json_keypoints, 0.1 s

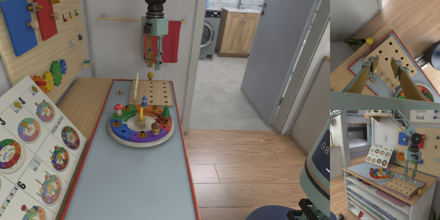R 650 -706 145, -1 2 -100, -68 73 2, 50. Base. Camera 669 435 557, -7 -85 -52, -100 5 6
{"arm": {"points": [651.2, -708.4, 265.0, 674.1, -731.1, 144.3, 626.3, -680.1, 145.9]}, "base": [0.0, 0.0, 0.000]}

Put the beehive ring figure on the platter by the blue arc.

{"arm": {"points": [658.9, -764.0, 261.5, 681.9, -790.3, 141.6, 635.9, -737.7, 141.5]}, "base": [0.1, 0.1, 0.000]}
